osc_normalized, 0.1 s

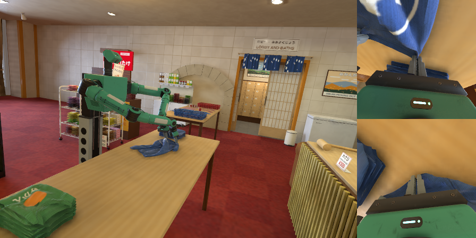R 666 225 25, 17 37 -91, 69 -71 -15, 5. L 538 279 26, 17 37 -91, -98 16 -12, 3. Base. Camera 1246 -1415 593, -33 92 -20, 93 35 10

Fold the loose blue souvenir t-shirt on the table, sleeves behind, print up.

[0.000, 0.000, 0.000, 0.000, 0.000, 0.000, 0.68, 0.000, 0.000, 0.000, 0.000, 0.000, 0.000, 0.68, 0.000, 0.000, 0.000]
